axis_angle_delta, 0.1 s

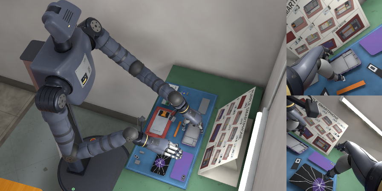R 569 -165 124, 44 6 -90, 90 -1 44, 96, tips 15 -12 123, 21 106 124, 4 106 125, -13 107 122, -28 104 102. L 650 35 55, 1 0 -100, -99 12 -1, 58, tips 15 3 125, 15 -96 125, 6 -43 74, -10 -40 66, -22 -39 59. Camera 719 -955 1548, -20 60 -78, 96 26 -5

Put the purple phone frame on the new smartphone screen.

right position: 0.0 0.1 0.0; thumb: 0.0 0.0 0.0
left position: 0.2 0.0 -0.6; rotation: 0.44 0.90 -0.07 0.6; gripper: 5.7; thumb: 0.0 0.0 0.0; index: 0.0 0.0 0.0; middle: 0.0 0.0 0.0; ring: 0.0 0.0 0.0; little: 0.0 0.0 0.1
